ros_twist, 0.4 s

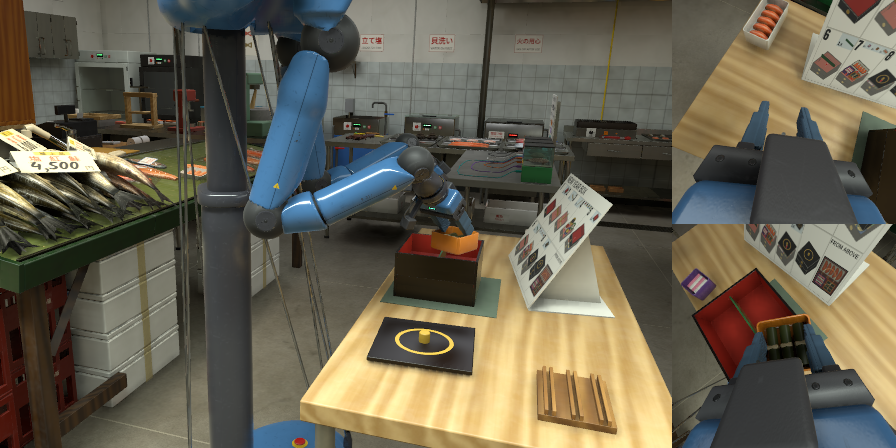R 392 -163 1013, 61 36 -71, 51 -86 0, 55. L 583 267 987, 70 -19 -69, -26 -97 0, 42. Base. Camera -146 -1347 1345, 21 95 -25, 98 -21 2

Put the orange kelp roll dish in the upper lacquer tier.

right_twist: {linear: {x: -0.066, y: 0.148, z: 0.013}, angular: {x: 0.00, y: -0.01, z: 0.71}}
right_gripper: {position: 0.058}
left_twist: {linear: {x: 0.000, y: 0.000, z: 0.000}, angular: {x: 0.00, y: 0.00, z: 0.00}}
left_gripper: {position: 0.042}
cmd_vel: {linear: {x: 0.000, y: 0.000}, angular: {z: 0.000}}
